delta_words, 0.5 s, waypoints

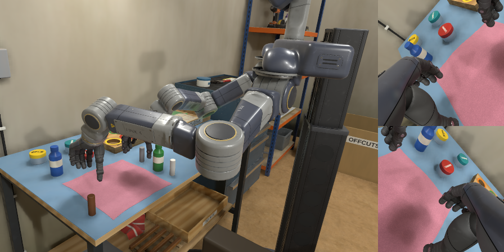R -153 409 851, 0 100 0, -93 0 37, 77, tips 15 1 124, 21 92 126, 4 93 125, -12 93 122, -27 91 108. L -258 408 709, 0 100 0, 65 0 -76, 76, tips 15 -1 124, 21 -92 125, 4 -92 126, -12 -93 121, -28 -94 107. Base. Camera 501, 2 33 94, 100 -7 0

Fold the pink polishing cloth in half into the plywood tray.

R down 77 away 4 tipleft 1t500501500i500500500m500500500r500500500l499503499 L left 1 down 78 away 5 tipaway 0 close 1t500500500i500500500m500500500r500500500l500500500 B500500500
